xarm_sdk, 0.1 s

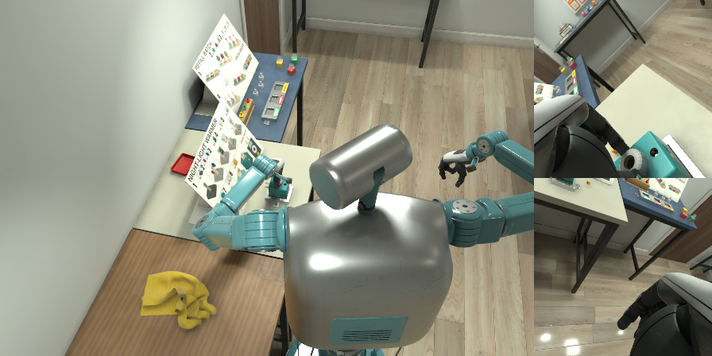R 390 -376 191, -21 -6 -98, 81 56 -21, 25, tips 15 19 124, 15 75 126, 6 43 74. L 506 205 86, 0 0 -100, -97 26 0, 11, tips 19 -29 124, 15 -66 125, 7 -44 64. Base. Camera -577 188 1419, 64 3 -77, -1 -100 -6
right.set_servo_cartesian([390.3, -376.3, 191.1, -168.1, -4.0, 123.7])
right.set_gripper_position(217)
right.move_thumb(14.6, 19.3, 124.1)
right.move_index(15.1, 74.7, 125.5)
right.move_middle(5.9, 43.1, 74.2)
left.set_servo_cartesian([505.7, 205.5, 86.0, -179.9, -0.1, -105.1])
left.set_gripper_position(96)
left.move_thumb(18.8, -29.0, 124.1)
left.move_index(14.8, -65.7, 124.9)
left.move_middle(6.6, -44.1, 63.5)
base.move(0.0, 0.0, 0.0)

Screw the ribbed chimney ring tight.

right.set_gripper_position(214)
right.move_thumb(14.6, 19.4, 124.1)
right.move_index(15.0, 74.3, 125.5)
right.move_middle(5.7, 43.4, 73.8)
left.set_servo_cartesian([506.4, 204.8, 86.0, -179.9, -0.1, -111.1])
left.set_gripper_position(0)
left.move_thumb(18.9, -58.0, 112.1)
left.move_index(19.8, -37.6, 112.9)
left.move_middle(6.3, -44.9, 62.8)
base.move(0.1, 0.0, 0.0)
